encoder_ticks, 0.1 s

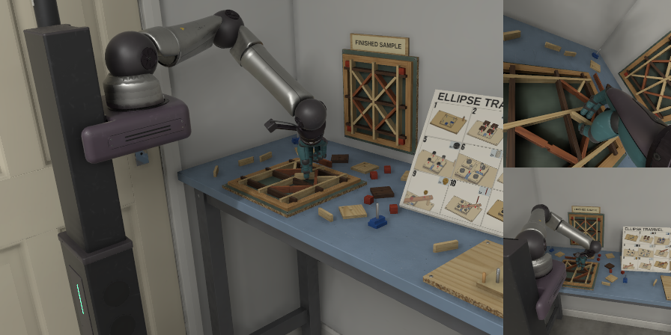R joints -19 88 -56 102 -56 -88 40, 492 -67 922, 2 7 -100, 67 74 6, 15, tips 15 32 125, 23 62 126, 6 62 126, -10 41 64, -22 40 58. Torso joints 888. Base. Camera -475 -1225 1508, 53 78 -35, 81 -59 -8
1829,3054,1407,3206,1411,1047,2505,15,15,32,125,23,62,126,6,62,126,-10,41,64,-22,40,58,888,0,0,2048

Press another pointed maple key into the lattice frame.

1823,3040,1396,3219,1398,1043,2510,15,15,32,125,24,62,125,6,62,126,-10,40,65,-21,40,58,888,0,0,2048
